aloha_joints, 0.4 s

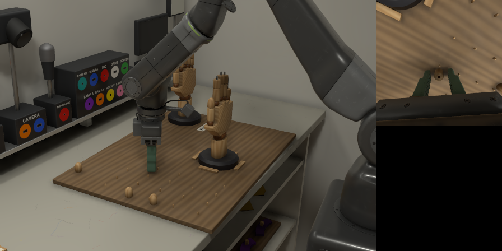R joints -2 52 83 0 45 -24, 591 -46 30, 0 0 -100, -45 89 -1, 34. Torso joints 480. Base. Camera 55 940 585, 38 -85 -38, -91 -42 3
[-0.039, 0.908, 1.451, -0.007, 0.779, -0.425, 0.31, 0.480, 0.000, 0.000, 0.000]

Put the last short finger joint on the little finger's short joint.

[-0.039, 0.908, 1.450, -0.007, 0.781, -0.424, 0.04, 0.480, 0.000, 0.000, 0.000]
